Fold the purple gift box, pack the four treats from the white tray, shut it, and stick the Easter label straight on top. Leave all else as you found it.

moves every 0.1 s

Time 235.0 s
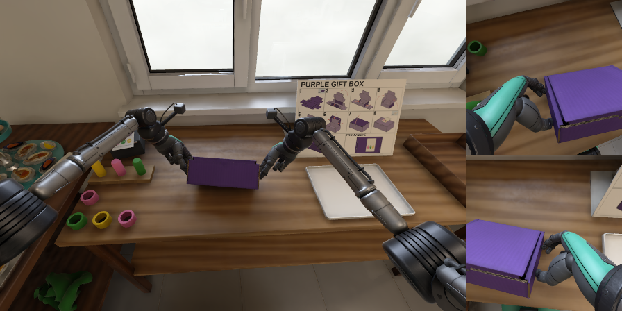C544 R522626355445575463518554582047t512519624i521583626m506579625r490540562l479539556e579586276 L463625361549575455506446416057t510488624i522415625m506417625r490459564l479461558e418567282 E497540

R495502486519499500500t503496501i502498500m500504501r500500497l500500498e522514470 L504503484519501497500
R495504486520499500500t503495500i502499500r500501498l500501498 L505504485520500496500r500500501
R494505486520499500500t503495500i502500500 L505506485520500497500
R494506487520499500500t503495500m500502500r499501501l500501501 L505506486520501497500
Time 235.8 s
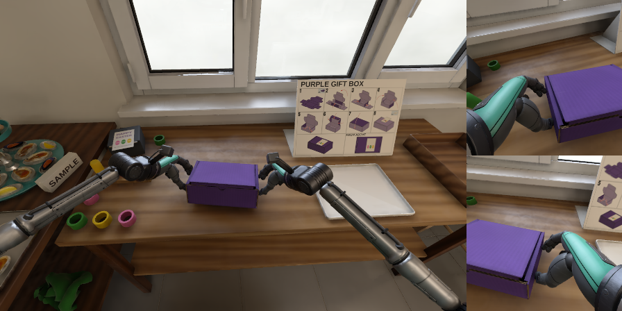C544 R522632348448585506518504598053t512514624i521582625m506583625r490541562l478540557e591595252 L462631353552586499505496400057t510489624i522416625m506417625r490459565l479461558e396576258 E497540

R495510492517498500500i503502500 L506509491517501497500
R495509494515498500500r500500501l501500501 L506509492515501497500
R494508496512499500500r500500501 L506507495512501497500
R494507498510499500500 L506506497509501498500
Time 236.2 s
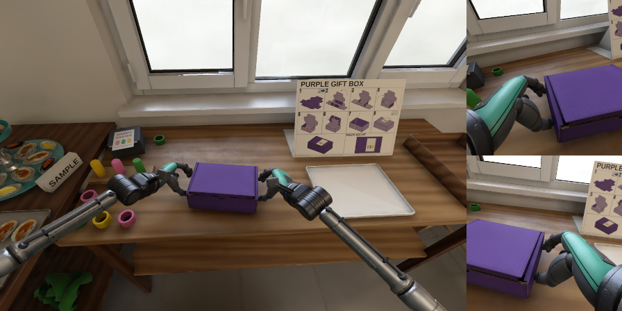C544 R522635347449583522518485597054t512513624i521582625m506583625r490540564l479540558e591597242 L462635352553583515505515401058t510489624i522416625m506417625r490459565l479461558e395580250 E497540

R495505498507499500500 L506504498507501498500
R495503498504499501500 L506503497505501499500
R495502498502499501500l500500501
Rr500500501 L506501498501501499500
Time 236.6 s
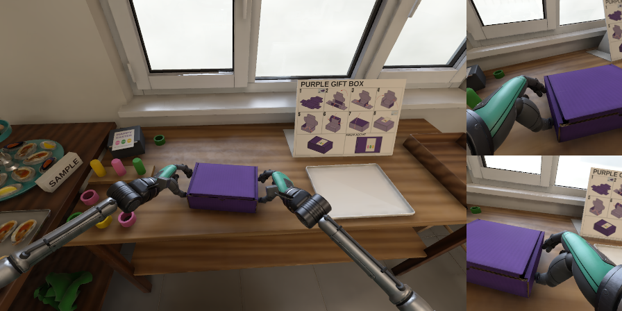C544 R522636346449582527518479596055t512513624i522584625m506583625r490541564l479540558e590599239 L462635352553582520505520402058t511488624i522415625m506417625r490459565l479461558e395583247 E497540

hold
hold
R504501499 L495501500
R512498498501500500500 L484501500500502499500
R513483497501500498500 L483500501l500500501
